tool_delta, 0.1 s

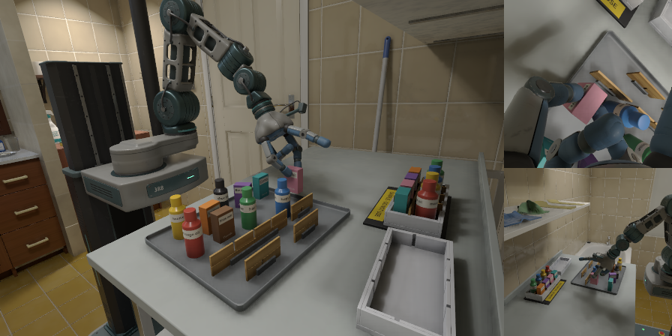R 92 217 667, 37 86 -36, -71 1 -71, 20, tips 0 -21 158, 125 0 136, 0 19 158, 24 0 99. Base. Camera 315, -2 30 95, 100 6 0

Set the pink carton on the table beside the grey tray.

R488452500499500500485t500503499i501500499m500496498r500500500 B500500500
